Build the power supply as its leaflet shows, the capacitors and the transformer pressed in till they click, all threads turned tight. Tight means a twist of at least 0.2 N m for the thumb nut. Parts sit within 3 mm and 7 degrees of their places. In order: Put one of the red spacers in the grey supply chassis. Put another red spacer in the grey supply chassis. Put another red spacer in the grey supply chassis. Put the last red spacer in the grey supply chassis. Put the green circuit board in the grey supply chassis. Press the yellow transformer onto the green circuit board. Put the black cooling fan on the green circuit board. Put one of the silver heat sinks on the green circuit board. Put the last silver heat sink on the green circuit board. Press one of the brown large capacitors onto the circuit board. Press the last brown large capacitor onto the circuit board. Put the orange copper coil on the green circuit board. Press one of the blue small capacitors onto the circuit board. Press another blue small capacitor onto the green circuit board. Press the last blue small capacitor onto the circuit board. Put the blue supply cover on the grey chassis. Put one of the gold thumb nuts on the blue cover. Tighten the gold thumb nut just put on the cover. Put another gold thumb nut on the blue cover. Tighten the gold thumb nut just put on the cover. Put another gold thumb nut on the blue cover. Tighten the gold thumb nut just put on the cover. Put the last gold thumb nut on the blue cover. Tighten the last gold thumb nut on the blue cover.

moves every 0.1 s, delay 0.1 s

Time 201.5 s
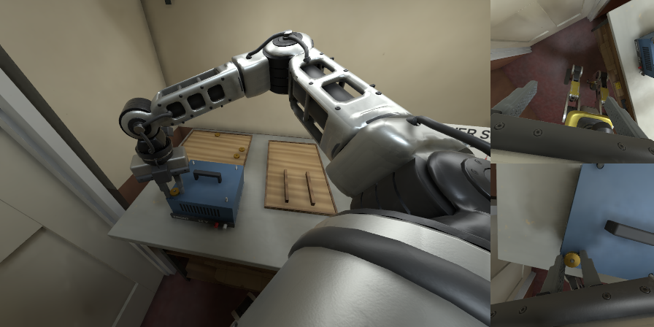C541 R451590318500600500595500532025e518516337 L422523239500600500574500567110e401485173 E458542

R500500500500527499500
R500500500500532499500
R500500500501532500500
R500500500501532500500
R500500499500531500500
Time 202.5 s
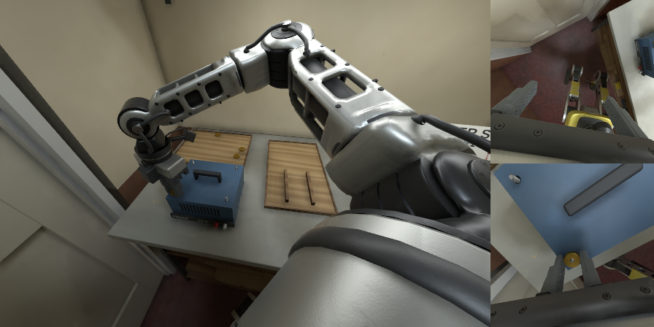C541 R451589318500600500587500451025e517513336 L422523239500600500574500567110e401485173 E458542

R500500500500501500490
hold
R500500500500502500500
R500500500500508500500
R500500500500516500500
R500500500500521500500
R501500500500523500500
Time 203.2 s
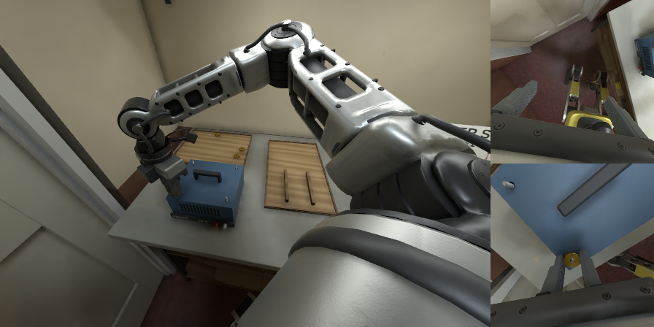C541 R451589318500600500581500442025e517513336 L422523239500600500574500567110e401485173 E458542

R501500500500520500500
R501500500500515500500e498494498
R500500500500508500500
hold
hold
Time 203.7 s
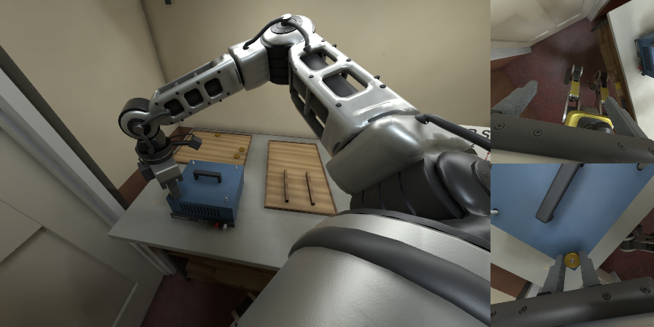C541 R451590318500600500560500420023e517511335 L422523239500600500574500567110e401485173 E458542

R500500500500501500510
R500500500500501500509
R500499500
R500497500
R500493500
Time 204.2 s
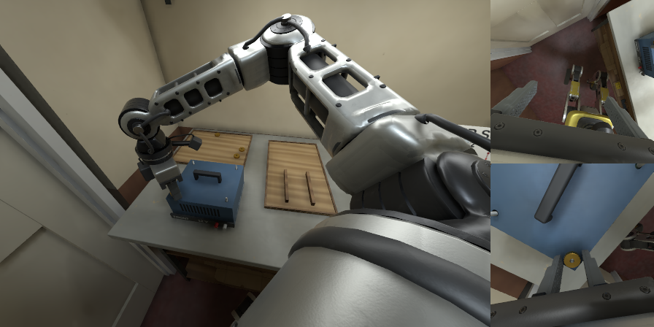C541 R451589318500600500559500419032e517511335 L422523239500600500574500567110e401485173 E458542

R501481501
R503471504500496500500
R511473519500482500500
R521482536500468499500
R527492546499461500500
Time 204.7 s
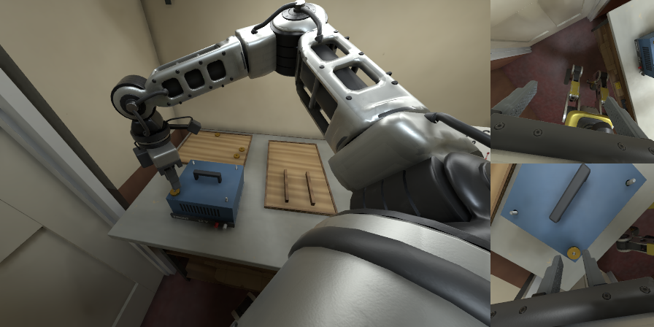C541 R453579322500600500568500427032e522507336 L422523239500600500574500567110e401485173 E458542

R529499547499458500500
R529505547500457500500
R528508547501457500500
R528511548500457500500
R528514548500457500500
